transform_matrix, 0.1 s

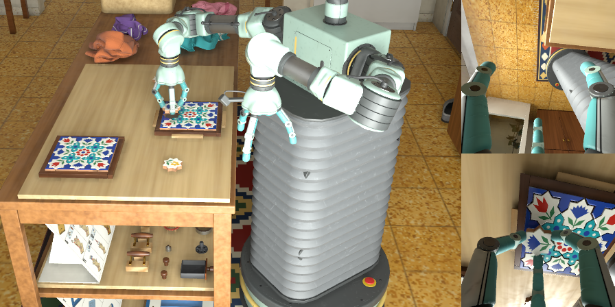R 377 -352 63, 0 -1 -100, -57 82 -1, 47, tips 0 -30 147, 27 16 146, -28 16 146. L 425 190 224, 0 0 -100, 0 -100 0, 142, tips 0 82 147, 71 -41 147, -71 -41 147. Base. Camera 1221 1220 1018, -48 -69 -54, -83 56 1
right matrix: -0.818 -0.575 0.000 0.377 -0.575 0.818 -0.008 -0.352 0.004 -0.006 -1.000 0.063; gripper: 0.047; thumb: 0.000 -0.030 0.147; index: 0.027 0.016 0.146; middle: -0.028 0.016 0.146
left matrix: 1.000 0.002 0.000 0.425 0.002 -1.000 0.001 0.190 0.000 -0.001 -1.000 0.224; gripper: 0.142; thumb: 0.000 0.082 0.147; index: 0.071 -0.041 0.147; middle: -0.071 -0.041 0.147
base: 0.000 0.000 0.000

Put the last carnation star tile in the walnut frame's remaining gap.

right matrix: -0.843 -0.538 -0.005 0.378 -0.538 0.843 0.001 -0.343 0.003 0.003 -1.000 0.057; gripper: 0.032; thumb: 0.000 -0.022 0.144; index: 0.022 0.011 0.144; middle: -0.021 0.010 0.144
left matrix: 1.000 0.002 0.001 0.425 0.002 -1.000 0.001 0.190 0.001 -0.001 -1.000 0.224
